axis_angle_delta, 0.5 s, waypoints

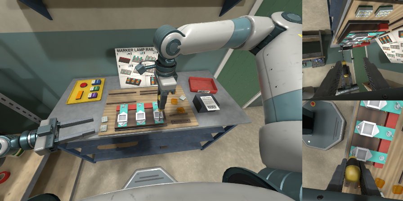R 419 -86 211, -3 1 -100, 100 6 -3, 29. L 373 239 155, 33 -91 -26, 94 34 0, 54. Base. Camera 130 -7 574, 65 -7 -75, -11 -99 0

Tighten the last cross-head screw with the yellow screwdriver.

right position: -0.1 -0.3 -0.3; rotation: 0.00 0.00 -1.00 68.0; gripper: 2.0
left position: 0.0 0.0 0.0
base: 0.0 0.0 0.0
